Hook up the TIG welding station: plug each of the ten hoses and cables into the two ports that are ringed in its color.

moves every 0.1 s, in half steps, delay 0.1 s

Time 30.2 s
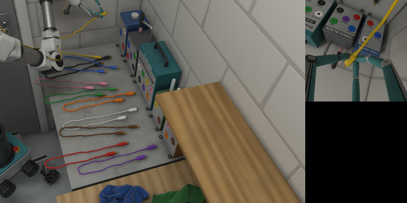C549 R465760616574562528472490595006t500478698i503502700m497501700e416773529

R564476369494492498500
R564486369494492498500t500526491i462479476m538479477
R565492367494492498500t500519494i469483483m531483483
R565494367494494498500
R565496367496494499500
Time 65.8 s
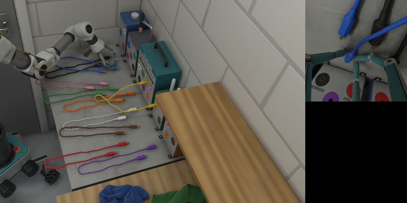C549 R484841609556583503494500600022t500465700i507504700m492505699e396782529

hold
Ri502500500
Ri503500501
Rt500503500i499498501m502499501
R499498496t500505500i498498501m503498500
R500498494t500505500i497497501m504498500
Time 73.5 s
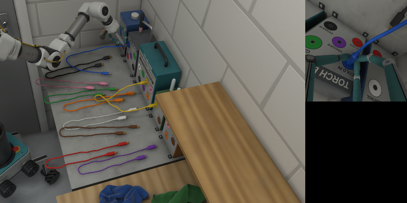C549 R498809621547586522459500591010t500476695i505502699m497503700e411771535

Rt500489502
Rt500502502i502500501m498500500
Rt500507501i502499500
Rt500508500i502499500m498499499
Ri502498499
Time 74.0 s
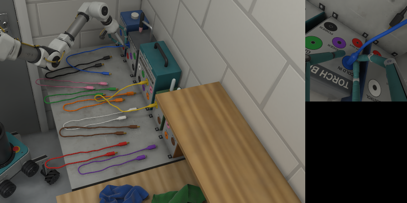C549 R498809621547586521459500591023t500466698i508505700m492505700e411772535

Ri500498499m500498499
Ri499498499m501499500
Ri498498499m502500501
Ri496498499m503500501
Rm504500501
Ri495498500m504499501
Rm503499500
Ri497497500m501498498
R494486498i499497500m499497497
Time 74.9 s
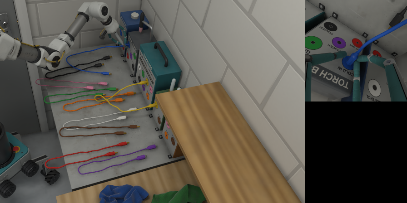C549 R498809621547586521459500591018t500468697i506504700m494505701e411771535

R486466498
R464452489501508498500e479506508
R429450472501518498500i502500498m499502501e453522503
R406476451501528498500t500499500e431542487
R415500443501528496500t500498501i502502499e434546476
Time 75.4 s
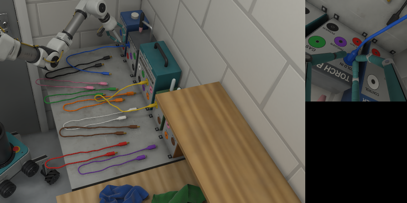C549 R494804619548585520462500592017t500468697i506502700m493503698e408773535

R445510454t500497502i500501501
R475508474
Rt500498501
hold
hold
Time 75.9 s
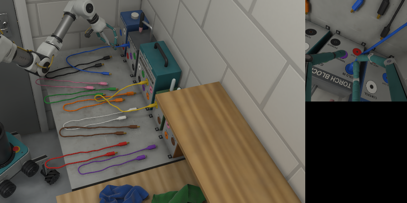C549 R484804611552584514473500596022t500465699i508505700m493504699e400779532

R488514486500506500500
R476532470501514498500
R462560451501522498500
R453580440501530496500
R454600438499534496500
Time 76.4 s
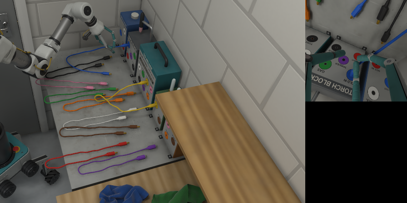C549 R481809607553584512479500598022t500464699i507505700m493504699e396782529

R460608446499534496500
R468598459499528498500
R477578472501522498500
R486548483
R492524491
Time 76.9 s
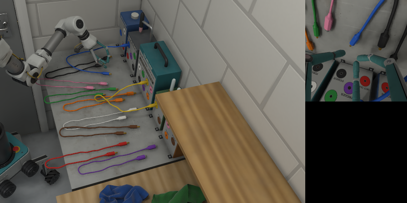C549 R474829596556583500501500600022t500464699i507505700m493504699e387788521

hold
hold
hold
R498498499
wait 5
R500512500
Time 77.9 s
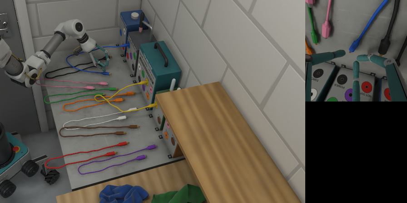C549 R473832596556583499502500600022t500464699i507505700m493504699e386788521

R501528498
R501540498499500498500
R499544498
R498540499
R498536499500500500500
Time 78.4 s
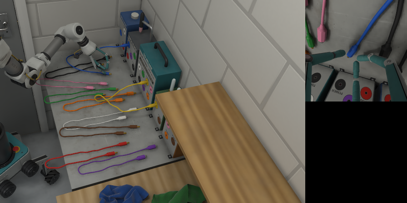C549 R474839596557582498502500600022t500464699i507505700m493504699e386789520

R498524499
hold
hold
R496500499i502500500
Ri503500500
Ri505500500
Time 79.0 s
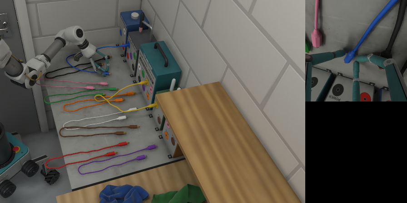C549 R474842596556583498502500600021t500464699i506504699m493504699e387789520

Rt500503500i499499501m502499500
R497498497t500505500i498498501m504498500
R496500493t500505500m504497500
R497500491t500505500i497498500m504497500
R497500489t500505500
Rt500505500m504499499
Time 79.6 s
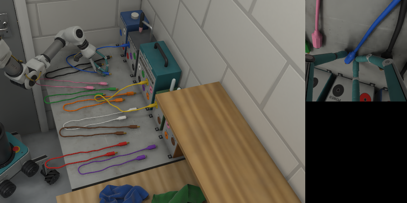C549 R474842595556583498502500600014t500470699i504502699m494502700e386789519

Rt500505500
Rt500505500
R498494499t500506498i492495496m512495495
R498476501502498499500t500518494i477486488m526486487
R499450504502496499500t500527489i466480479m537479477
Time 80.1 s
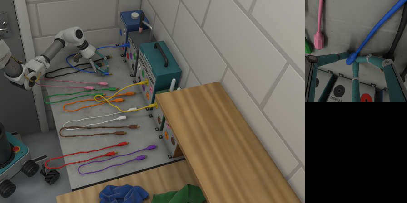C549 R474842594556583498502500600010t500476700i503502699m494503701e386790518

R497416516505494497500t500521493i471484484m531483483
R498392529505492497500t500521493
R497374543505490497500t500520494
R499366552505488497500
R500364563506486495500
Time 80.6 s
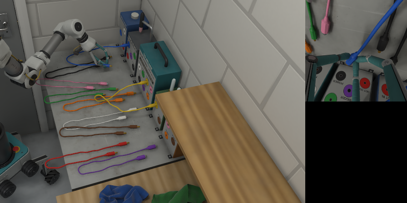C549 R474827598557582503498498600007t500478698i503502699m496502700e386789521

R498368575506484495500
R500386592507480496500
R501406609511474499500
R504436625512470502500
R505464635516466503500
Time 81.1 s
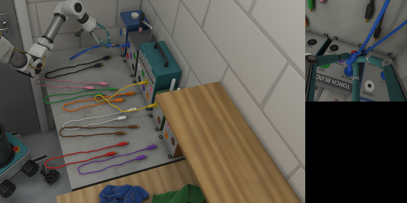C549 R474803614558580514486493599007t500478698i503502699m496502700e391781533

R504492639516466503500
R503518635515468505500t500523492i468481481m534481480
R502552618511476505500t500527490i464479478m538479477
R503578595504484507500t500530489i461477475m541477474
R509580567502492507500
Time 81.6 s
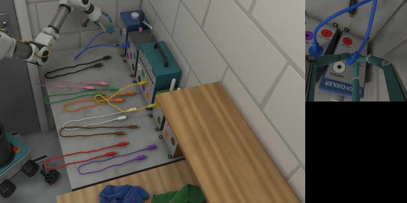C549 R475802642551580532466484593007t500478698i503502699m496502700e397771543

R513566546500496506500
R511540524
hold
Rt500526491i464479478m537479477
Rt500520494i472483484m530483483
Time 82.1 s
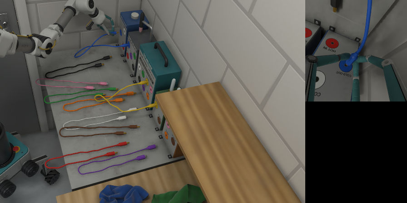C549 R478815652547582534464483591006t500479698i503502699m496502700e400765548

hold
hold
R508498502498496506500
R517496505495494509500
R520494508497494510500
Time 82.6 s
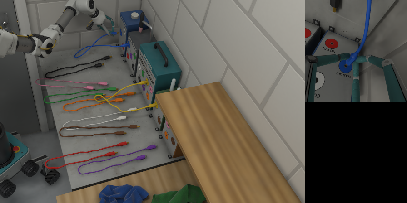C549 R478815652546582534463483591007t500478698i503502699m496502700e401765548

R519494508
R513494506
R510496503
R506496502
hold
